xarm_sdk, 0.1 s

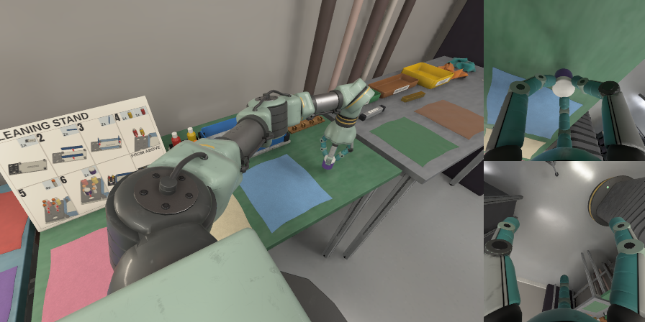R 265 -537 341, 0 0 -100, 0 100 0, 142, tips 0 -82 147, 71 41 147, -71 41 147. L 606 421 72, 0 0 -100, 87 -49 0, 31, tips 0 21 146, 20 -12 146, -22 -13 146. Base. Head 62 45. Camera 65 72 618, 33 62 -71, 88 -47 0
right.set_servo_cartesian([264.6, -536.9, 340.7, 180.0, -0.1, -180.0])
right.set_gripper_position(850)
right.move_thumb(0.0, -81.8, 146.7)
right.move_index(70.7, 40.8, 146.7)
right.move_middle(-70.7, 40.8, 146.7)
left.set_servo_cartesian([605.8, 421.2, 71.8, 179.9, 0.0, 60.4])
left.set_gripper_position(185)
left.move_thumb(0.0, 21.2, 146.3)
left.move_index(20.5, -11.9, 146.2)
left.move_middle(-22.1, -12.7, 146.2)
base.move(0.0, 0.0, 0.0)
head.move(61.9, 44.9)

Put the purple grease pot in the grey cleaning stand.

right.set_servo_cartesian([264.5, -537.2, 340.6, 180.0, -0.1, -180.0])
left.set_servo_cartesian([581.4, 430.1, 93.0, 179.9, 0.1, 60.4])
left.set_gripper_position(95)
left.move_thumb(0.0, 8.0, 140.7)
left.move_index(5.0, -2.3, 138.7)
left.move_middle(-5.9, -3.0, 138.2)
